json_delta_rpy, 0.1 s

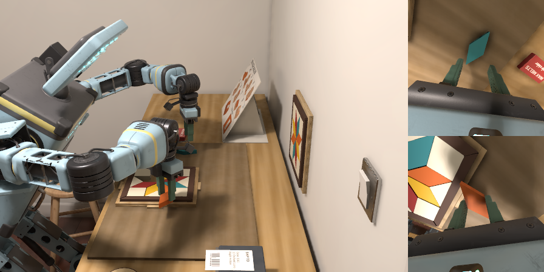R 492 -157 895, 1 0 -100, 72 -69 1, 38. L 530 289 902, -1 0 -100, -29 96 0, 52. Base. Camera 655 -1376 1600, -4 92 -39, 100 4 -1

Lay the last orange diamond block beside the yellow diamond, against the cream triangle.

{"right": {"position": {"x": -5.1, "y": 18.3, "z": 0.0}, "rotation": {"roll": -0.1, "pitch": 0.0, "yaw": 3.9}, "grip": 0.26}}
